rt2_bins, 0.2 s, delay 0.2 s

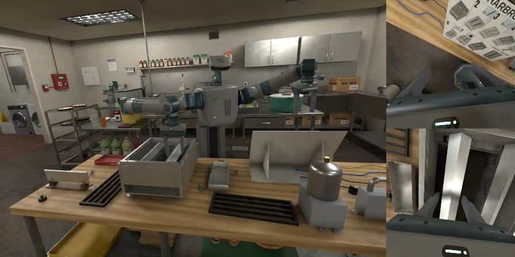R 465 -449 150, 0 0 -100, -48 -88 0, 72. L 546 318 311, 0 0 -100, 10 -99 0, 128. Base. Camera 1389 -623 553, -92 28 -27, 31 95 -6

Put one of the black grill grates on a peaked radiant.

0 133 131 158 128 128 123 112 128 128 128 128 128 128 0 128 128 128
